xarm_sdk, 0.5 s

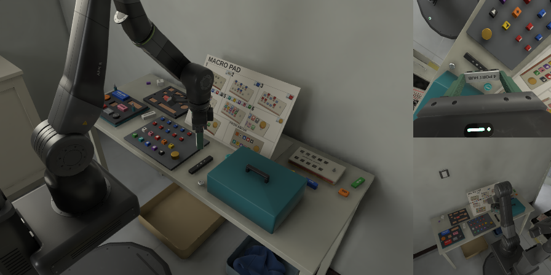R 458 -96 117, 0 0 -100, 71 71 -1, 79. Base. Camera -116 -669 759, 57 54 -62, 68 -73 -1
arm.set_servo_cartesian([458.1, -96.5, 116.7, -179.7, 0.0, 134.9])
arm.set_gripper_position(610)
base.move(0.0, 0.0, 0.0)

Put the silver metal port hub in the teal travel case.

arm.set_servo_cartesian([475.1, 30.7, 104.0, -180.0, 0.0, 147.2])
arm.set_gripper_position(534)
